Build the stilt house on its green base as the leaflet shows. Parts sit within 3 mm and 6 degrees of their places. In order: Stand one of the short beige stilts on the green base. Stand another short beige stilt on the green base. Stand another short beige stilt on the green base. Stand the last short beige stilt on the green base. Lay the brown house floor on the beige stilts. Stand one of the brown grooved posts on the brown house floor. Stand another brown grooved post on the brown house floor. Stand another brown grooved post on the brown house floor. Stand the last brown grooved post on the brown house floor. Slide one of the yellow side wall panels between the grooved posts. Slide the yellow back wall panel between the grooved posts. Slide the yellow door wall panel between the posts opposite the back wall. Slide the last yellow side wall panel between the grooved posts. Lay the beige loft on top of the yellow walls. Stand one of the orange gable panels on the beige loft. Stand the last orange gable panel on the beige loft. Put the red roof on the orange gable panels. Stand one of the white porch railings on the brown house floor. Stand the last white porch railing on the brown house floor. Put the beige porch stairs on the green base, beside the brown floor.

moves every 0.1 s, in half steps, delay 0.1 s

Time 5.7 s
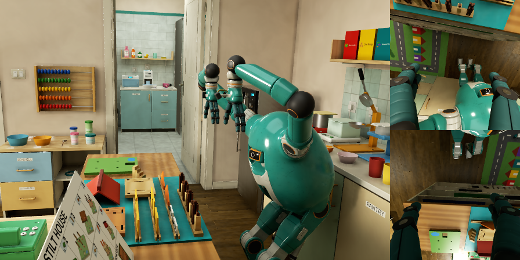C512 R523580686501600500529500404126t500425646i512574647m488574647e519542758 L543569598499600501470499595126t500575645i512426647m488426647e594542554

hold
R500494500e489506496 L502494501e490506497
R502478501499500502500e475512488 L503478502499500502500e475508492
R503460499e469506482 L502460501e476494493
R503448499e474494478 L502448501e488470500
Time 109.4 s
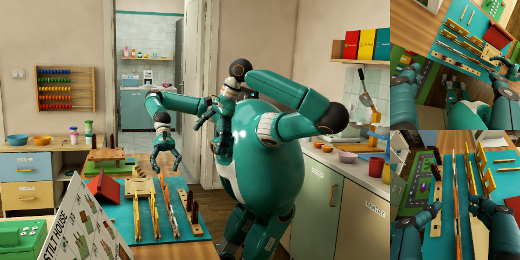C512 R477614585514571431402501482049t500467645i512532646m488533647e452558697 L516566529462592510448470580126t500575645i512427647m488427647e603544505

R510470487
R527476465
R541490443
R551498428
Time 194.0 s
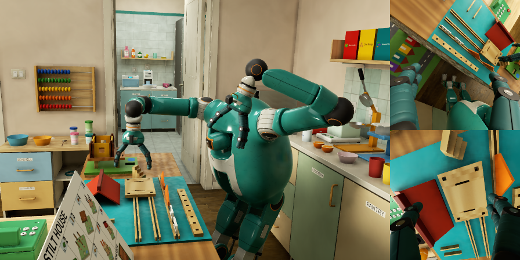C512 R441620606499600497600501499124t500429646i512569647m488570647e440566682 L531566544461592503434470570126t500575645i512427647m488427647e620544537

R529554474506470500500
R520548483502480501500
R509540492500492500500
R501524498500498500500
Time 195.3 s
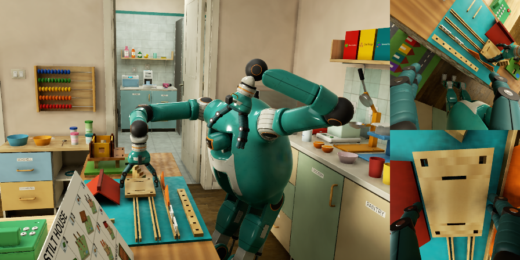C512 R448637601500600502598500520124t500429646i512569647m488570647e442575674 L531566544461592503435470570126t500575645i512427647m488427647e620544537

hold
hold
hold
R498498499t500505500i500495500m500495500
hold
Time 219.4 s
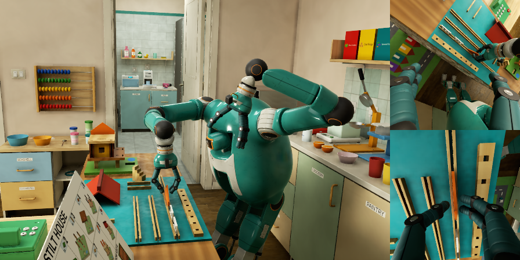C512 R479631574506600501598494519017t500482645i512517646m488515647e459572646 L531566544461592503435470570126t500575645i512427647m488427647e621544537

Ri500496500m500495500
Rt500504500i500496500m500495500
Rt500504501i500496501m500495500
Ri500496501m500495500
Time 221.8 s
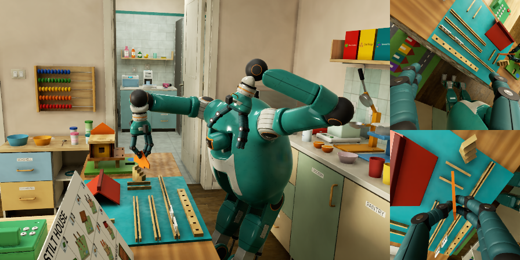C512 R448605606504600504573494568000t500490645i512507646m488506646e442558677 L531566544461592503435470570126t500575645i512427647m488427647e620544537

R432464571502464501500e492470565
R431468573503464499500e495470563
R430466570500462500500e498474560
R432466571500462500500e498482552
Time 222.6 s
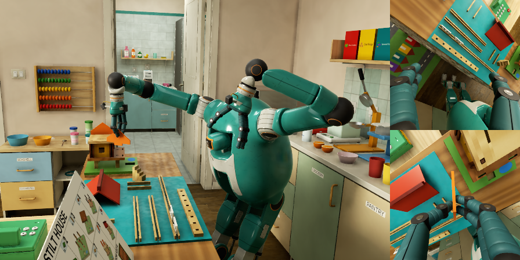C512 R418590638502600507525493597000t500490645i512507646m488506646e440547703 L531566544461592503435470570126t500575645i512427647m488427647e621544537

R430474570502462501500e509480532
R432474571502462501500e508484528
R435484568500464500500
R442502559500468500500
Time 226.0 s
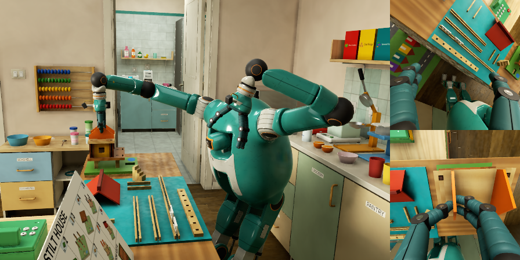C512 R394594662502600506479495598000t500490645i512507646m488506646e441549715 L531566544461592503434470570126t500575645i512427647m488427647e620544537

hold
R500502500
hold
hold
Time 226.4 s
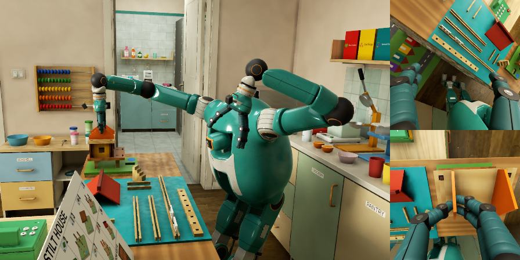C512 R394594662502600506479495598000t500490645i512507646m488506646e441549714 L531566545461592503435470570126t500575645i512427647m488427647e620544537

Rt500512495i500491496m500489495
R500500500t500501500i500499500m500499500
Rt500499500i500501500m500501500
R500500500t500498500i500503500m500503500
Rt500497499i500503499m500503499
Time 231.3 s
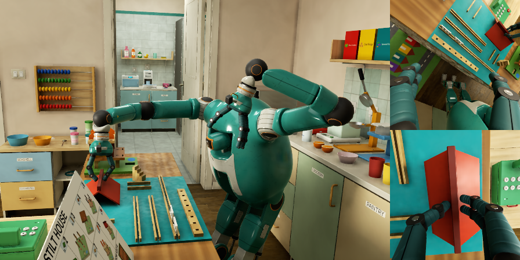C512 R411626588501597478402497482016t500483646i512516647m488516647e445569667 L531566544461592503435470570126t500575645i512427647m488427647e620544537

Rt500505500i500495500m500494500
Rt500500499i500495500m500494500
Rt500506497i500496498m500496498
R500500500t500515493i500490495m500490495
Rt500523489i500485493m500485492
Rt500524488i500484493m500483492
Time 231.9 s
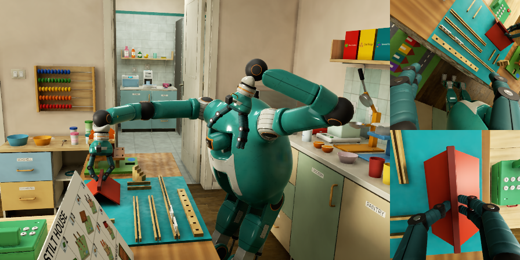C512 R411626588501598478402497482009t500486645i512512646m488512647e445569667 L531566544461592503435470570126t500575645i512427647m488427647e620544537

hold
hold
R500484500t500522489
R499464502
R501444504
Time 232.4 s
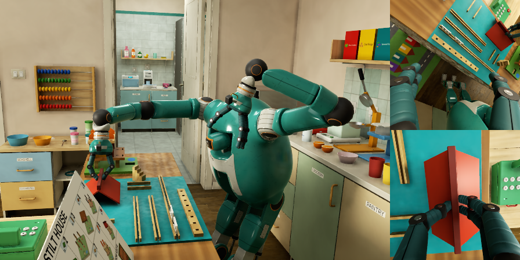C512 R411624588501598478402497482008t500487645i512512646m488512646e445569667 L530566544461592503435470570126t500575645i512427647m488427647e620544537

R498432512
R493422536
R488418559501500498500
R485420569
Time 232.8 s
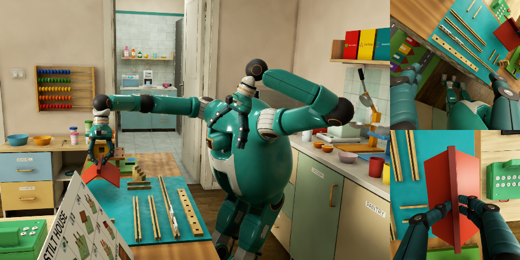C512 R410609593501597478402497483008t500487645i512512646m488512646e444561671 L531566544461592503435470570126t500575645i512427647m488427647e620544537

R484420571
R484420571
R484422572
R483422574500498500500
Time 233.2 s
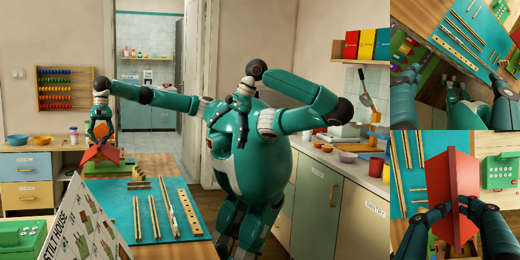C512 R407592609501597478402497483008t500487645i512512646m488512646e441553683 L531566544461592503435470570126t500575645i512427647m488427647e620544537

R484426579
R482434584
R480444590
R478458596
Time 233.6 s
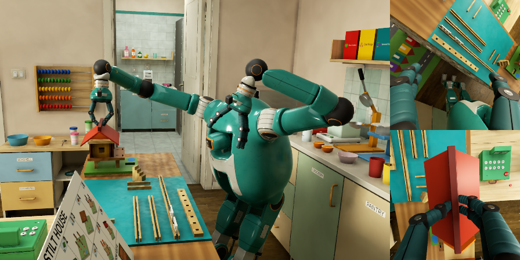C512 R403576626501597477402497482008t500487645i512512646m488512646e441547695 L531566544461592503435470570126t500575645i512427647m488427647e621544537

R477470600502500501500
R475486601e509492572
R476496604
R476500604
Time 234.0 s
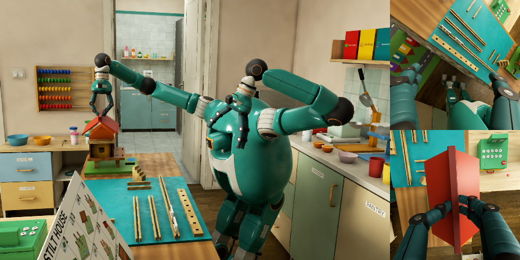C512 R398571648501598478402497482008t500487645i512512646m488512646e442544710 L531566544461592503435470569126t500575645i512427647m488427647e621544537

R474504603
R477508595
R480518584
R488530553
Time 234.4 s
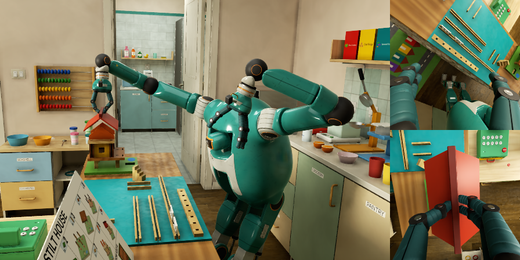C512 R393572670501598478402497482008t500487645i512512646m488512646e444545724 L530566544461592503435470570126t500575645i512427647m488427647e621544537

R495536524
R498524506i500483492m500482492
hold
hold
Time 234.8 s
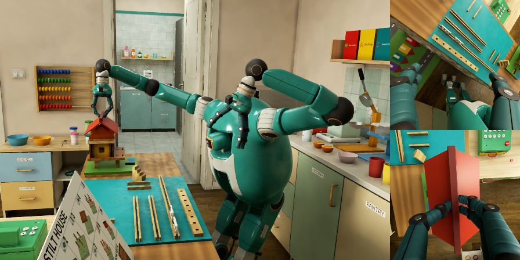C512 R392578675501598478402497482008t500487645i512512646m488512646e445548730 L530566544461592503435470570126t500575645i512427647m488427647e621544537

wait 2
R500502500
R500506500
R498510499
R498510499
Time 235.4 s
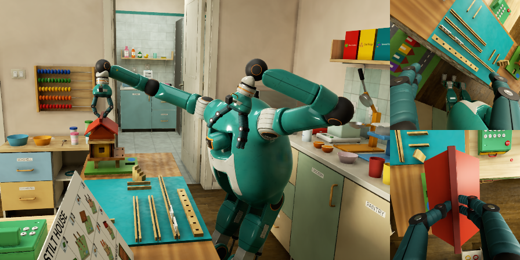C512 R392579675501598478402497482008t500487645i512512646m488512646e445548731 L531566544461592503435470570126t500575645i512427647m488427647e621544537

R498510499
R498510499
R500510500
R500512500
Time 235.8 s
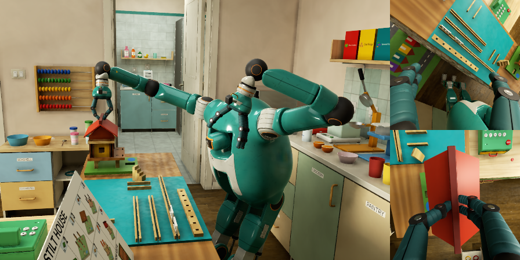C512 R391581675501598478402497482008t500487645i512512646m488512646e445549731 L531566544461592503435470570126t500575645i512427647m488427647e621544537

R499510502
R499510502
R500510500497500501500
R500508500
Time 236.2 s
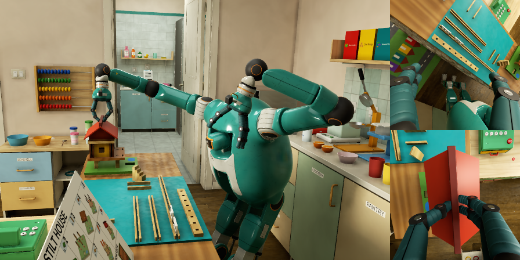C512 R391584675501598478402497482008t500487645i512512646m488512646e445550732 L531566544461592503435470570126t500575645i512427647m488427647e621544537

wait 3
Rt500512495i500490496m500490496
Rt500501500i500499500m500499500
Rt500499500i500501500m500501500
R500500500t500498500i500503500m500503500
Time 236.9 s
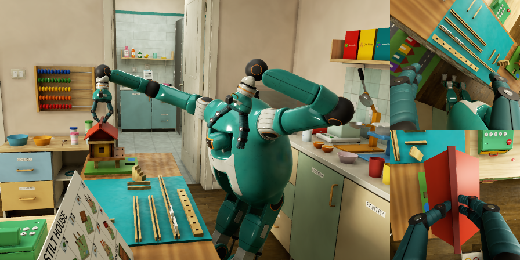C512 R391585675501597477402497482011t500485646i512513647m488513647e446550733 L531566544461592503435470570126t500575645i512427647m488427647e621544537

R500498500t500497500i500504500m500504500
R500494500t500493500i500507500m500508500
R501480498
R504462495
R519444481497500501500i500502500
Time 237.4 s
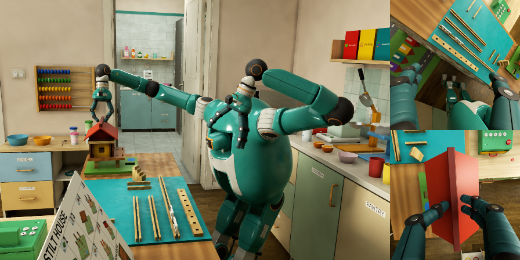C512 R391583675501597477402497482023t500479646i512519646m488520647e446550732 L530566545461592503435470570126t500575645i512427647m488427647e621544537

R533438460496500501500
R549460438493502502500i500501500e500482492
R560486420491502501500e503490499
R564504417489502501500
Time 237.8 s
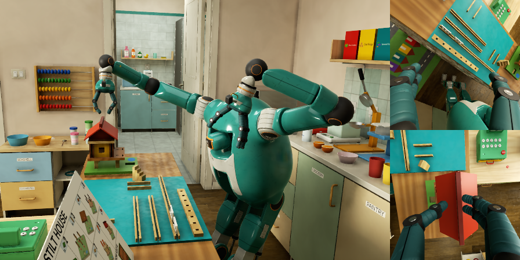C512 R398572666499597474402495483027t500477646i512521647m488522647e446546729 L531566544461592503435470570126t500575645i512427647m488427647e621544537

R564510415487502500500
R564520417487502500500
R561526419489502501500
R561532419489502501500
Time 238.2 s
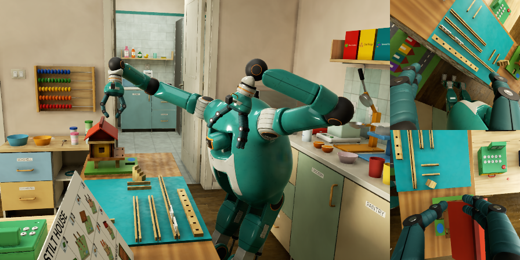C512 R411574648498594467401492485027t500477646i512522647m488522647e445547728 L531566544461592503435470570126t500575645i512427647m488427647e621544537

R558536422489502501500e491508481
R558540422489502501500e491508476
R558540422489502501500e489510469
R560540422487502500500
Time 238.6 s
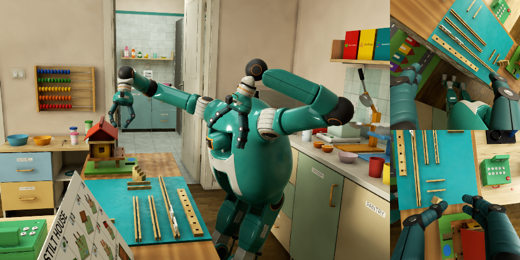C512 R424582630496591460401490487027t500477646i512522647m488522647e443549723 L531566544461592503435470570126t500575645i512427647m488427647e621544537

R560540420487502500500
R558540422489502503500
R558542422489502503500
R559540420489502501500
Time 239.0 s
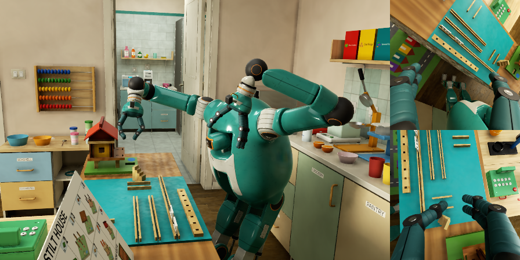C512 R437590612494588452401488490027t500477646i512522647m488522647e440552713 L531566545461592503434470570126t500575645i512427647m488427647e620544537

R559538420489502501500
R559538420489502503500e497514430
R560538420489502503500
R560538422489500503500
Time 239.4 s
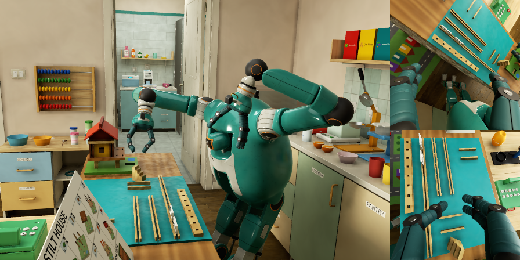C512 R450599595492584446401486492027t500477646i512522647m488522647e438556699 L530566544461592503434470570126t500575645i512427647m488427647e620544537

R558538422489500503500
R559540420489502501500
R559540420489502501500
R558540422489502503500
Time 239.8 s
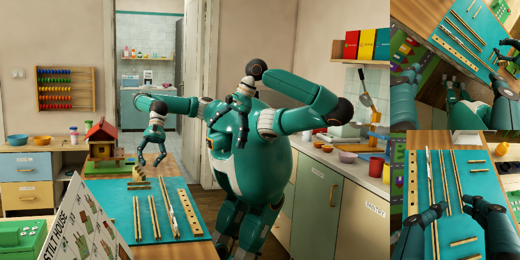C512 R463607577491579439401484494027t500477646i512522647m488522647e440562681 L531566545461592503434470570126t500575645i512427647m488427647e620544537

R558540422489502503500
R558538422489502501500
R558542422489502501500
R551550430491502501500
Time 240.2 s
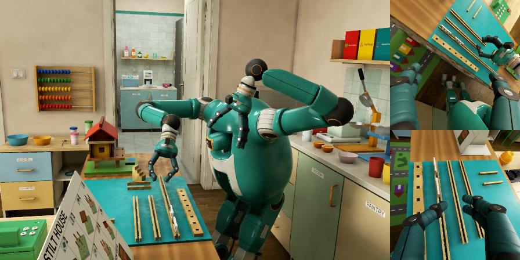C512 R475616559489574434402482497027t500477646i512522647m488522647e447570663 L531566544461592503434470570126t500575645i512427647m488427647e620544537

R541554442491502501500
R526550464
R510542487
R501524498
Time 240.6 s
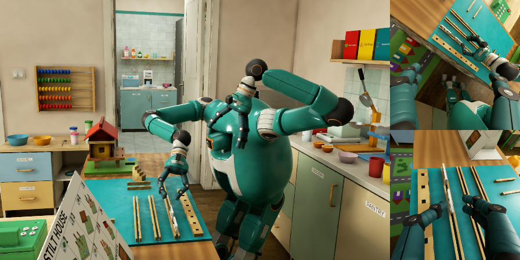C512 R485627547487570430402482499027t500477646i512522647m488522647e455579652 L531566544461592503434470570126t500575645i512427647m488427647e620544537

hold
hold
R500500500
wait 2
R500514500t500505500i500495500m500494500
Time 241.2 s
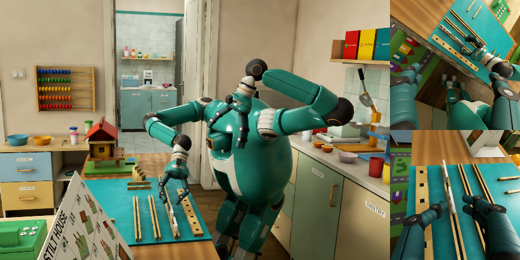C512 R485630546487570430402481499027t500477646i512522647m488522647e455581652 L531566544461592503435470570126t500575645i512427647m488427647e620544537

R500530500
R500534500t500505500i500495500m500494500
R500528500t500505500i500495500m500494500e504510499
R500516500t500505500i500495500m500494500
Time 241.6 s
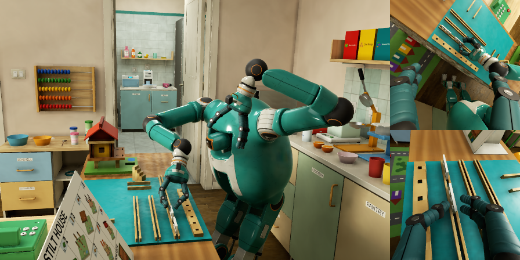C512 R485635546487570430402482499017t500482646i512517647m488516647e456584652 L531566544461592503434470570126t500575645i512427647m488427647e620544537

Rt500505500i500495500m500494500
Rt500505500i500495500m500494500
Rt500505500i500495500m500494500
Rt500505500i500495500m500494500
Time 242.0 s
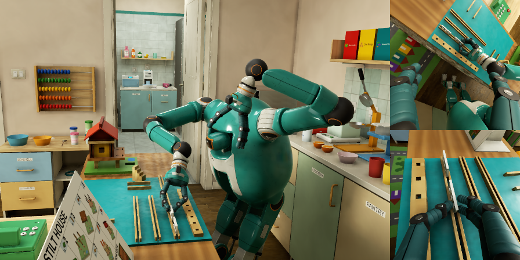C512 R485637546487570430402482499005t500488646i512512647m488510647e456584652 L531566544461592503434470570126t500575645i512427647m488427647e621544537

Rt500501500i500495500m500499499
Rt500505498i500497499m500495498
Rt500513493i500491495m500488494
Rt500521488i500485492m500482491
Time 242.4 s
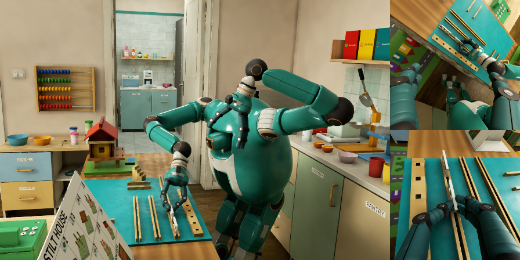C512 R485637547487570430402481499001t500490646i512508647m488508647e456584652 L531566544461592503435470570126t500575645i512427647m488427647e620544537

Rt500523487i500483491m500480490
Rt500521488
hold
hold
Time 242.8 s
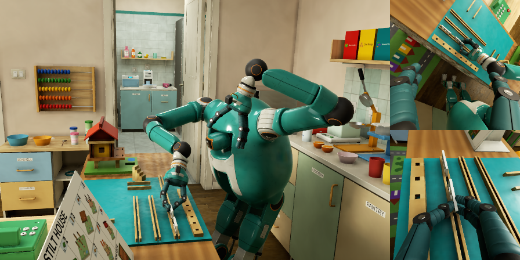C512 R484637546487570430402481499000t500493644i512507646m488506647e456584652 L530566544461592503435470570126t500575645i512427647m488427647e620544537

R504484501
R501468503
R496452507499498502500
R488448519499496504500
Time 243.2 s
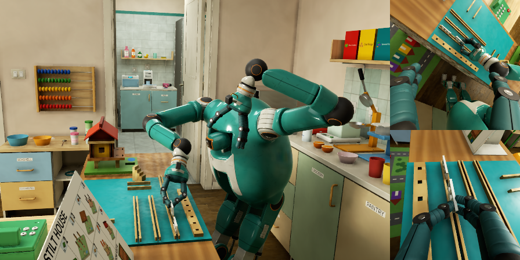C512 R485632547487570430402481499000t500493644i512507646m488505646e456582652 L531566544461592503435470570126t500575645i512427647m488427647e620544537

R468448542498492508500
R451452562496488511500
R442452572496486513500
R444452571498486514500
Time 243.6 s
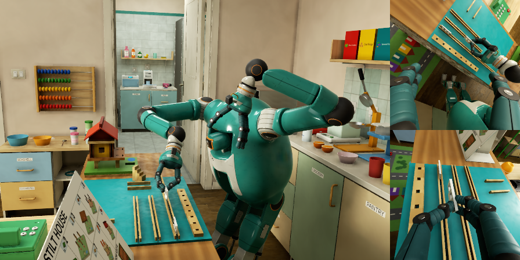C512 R477621557487567427404474493000t500493644i512507646m488505646e448575661 L531566544461592503435470570126t500575645i512427647m488427647e621544537

R448456567498486514500
R454466561496488513500
R467492544497490510500
R482516524
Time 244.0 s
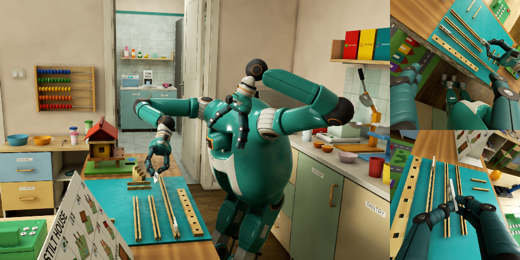C512 R466612571488564424408464485000t500493644i512507646m488505646e440568680 L531566544461592503435470570126t500575645i512427647m488427647e621544537

R494518506
hold
hold
hold
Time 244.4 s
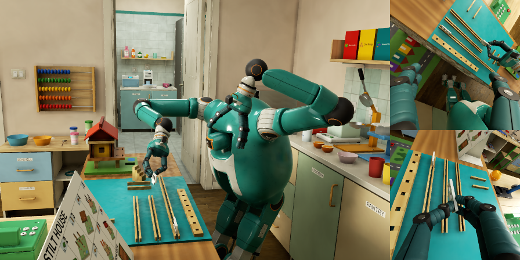C512 R465615573488564424408464483000t500493644i512507646m488505646e439569684 L531566544461592503435470570126t500575645i512427647m488427647e621544537

hold
B498497497
B495491493
B491483488
R498498506 B487477483
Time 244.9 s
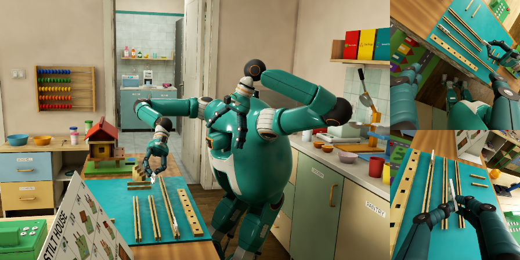C512 R464615576487564424408464485000t500493644i512507646m488505646e439569686 L529567547461592504436470570126t500575645i512427647m488427647e619544538

B484472480
B482469477
B482467476
B482467475
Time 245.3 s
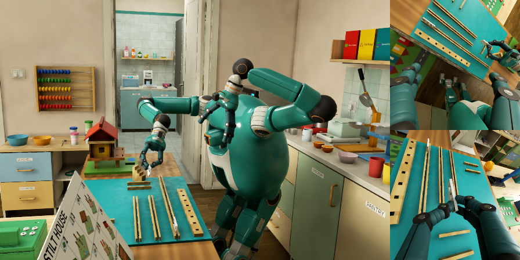C512 R457615598482564425407464491000t500493644i512507646m488505646e440569707 L521566564461592506440470574126t500575645i512427647m488427647e611544548

B482468476
B483470478
B485473481
B488479484
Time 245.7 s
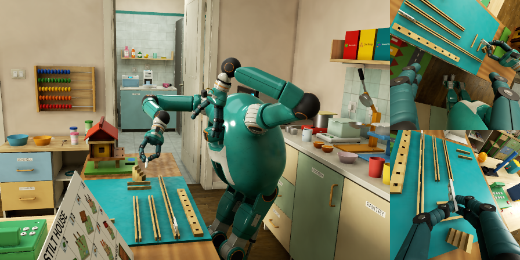C512 R452615621477564426407464497000t500493644i512507646m488505646e443569732 L513566584462592508445470578126t500575645i512427647m488427647e602544561

B491485488
B495492494
hold
hold
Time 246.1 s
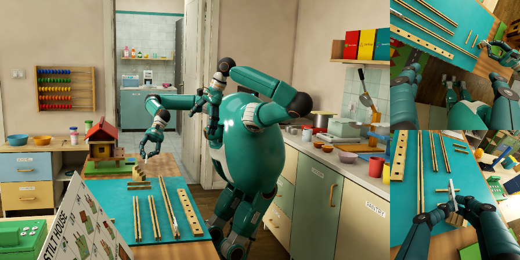C512 R451615631475564427407464500000t500493644i512507646m488505646e445569744 L511566592462592509448471580126t500575645i512427647m488427647e598544568

hold
hold
Rt500520489i500483491m500483492
hold
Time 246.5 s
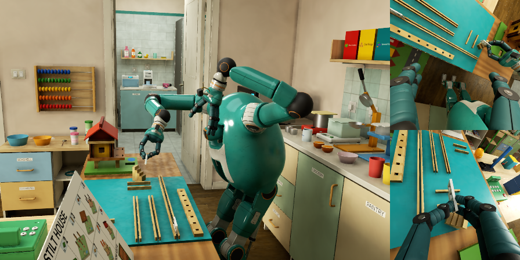C512 R451615630475564427407464500000t500493644i512507646m488505646e445569744 L511566591462592509448470580126t500575645i512427647m488427647e598544568

hold
R497482506
R492466519
R476466545
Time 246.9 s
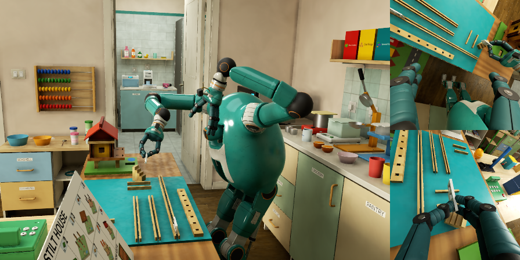C512 R451612631475564427407464500000t500493644i512507646m488505647e445568745 L511566591462592509448470580126t500575645i512427647m488427647e598544568

R463474570
R457480585
R454484589
R454486589e524472596
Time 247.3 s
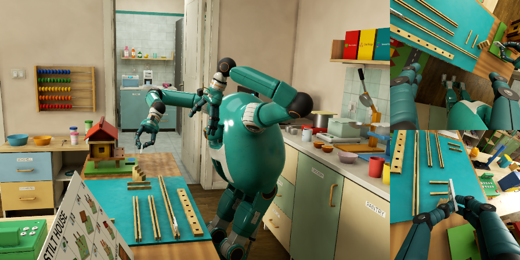C512 R443607647475564427407463500000t500493644i512507646m488505647e446562760 L511566591462592510448470580126t500575645i512427647m488427647e598544568

R454484591e533468593
R454484591e537472587
R452484591e542474584
R452488591500500498500
